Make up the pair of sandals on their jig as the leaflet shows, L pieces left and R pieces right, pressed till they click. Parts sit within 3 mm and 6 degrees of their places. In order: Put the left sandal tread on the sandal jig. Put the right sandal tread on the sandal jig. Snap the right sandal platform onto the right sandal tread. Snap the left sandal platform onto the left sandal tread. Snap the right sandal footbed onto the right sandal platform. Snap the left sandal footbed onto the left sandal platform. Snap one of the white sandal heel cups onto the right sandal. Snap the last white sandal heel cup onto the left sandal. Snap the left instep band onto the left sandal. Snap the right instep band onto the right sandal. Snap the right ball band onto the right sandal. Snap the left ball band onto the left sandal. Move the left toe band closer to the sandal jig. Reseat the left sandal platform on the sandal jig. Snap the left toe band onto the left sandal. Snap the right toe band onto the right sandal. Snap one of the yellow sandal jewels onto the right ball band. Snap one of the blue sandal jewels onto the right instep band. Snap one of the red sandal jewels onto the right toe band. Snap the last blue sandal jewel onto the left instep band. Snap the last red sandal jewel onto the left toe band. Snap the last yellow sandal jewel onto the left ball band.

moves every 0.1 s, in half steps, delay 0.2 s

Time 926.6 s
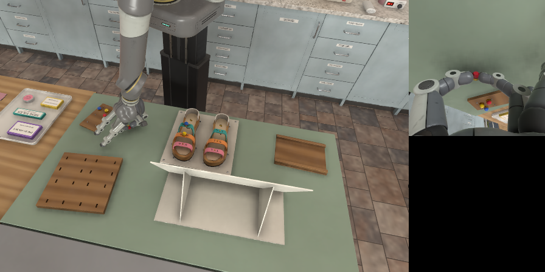C548 R437709444484598507423492436008t500481658i530624657m500513660r470619661e461543433

R497500505465502472500e355506539
R495500505465500470500e362516545
R499500506464500468500e370528547
R501500506465502470500
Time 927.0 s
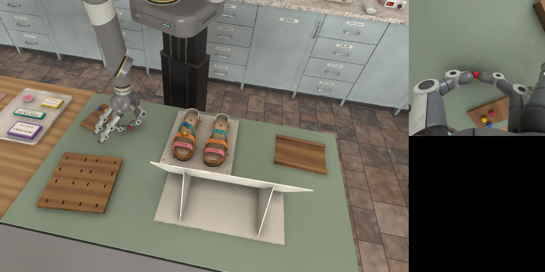C548 R437709444503598483421491439008t500481658i530624657m500513660r470619661e432544441

R501500506471502474500
R500500502481500484500
hold
R502500498
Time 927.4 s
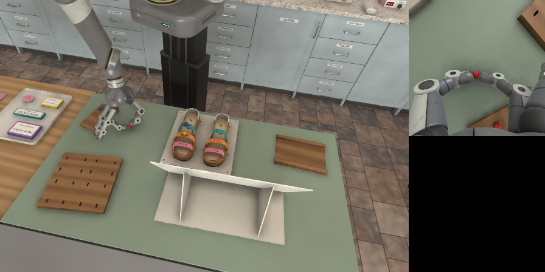C548 R437708445520590461419493441008t500481658i530624657m500513660r470619661e411551451

hold
hold
R500506502
R500510500
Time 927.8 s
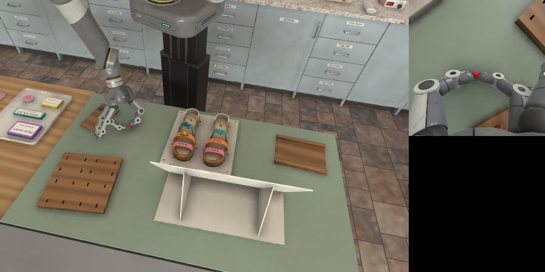C548 R437708444522589460420493441008t500481658i530624657m500513660r470619661e410551451

R500512500
R500510500
R500506500
hold
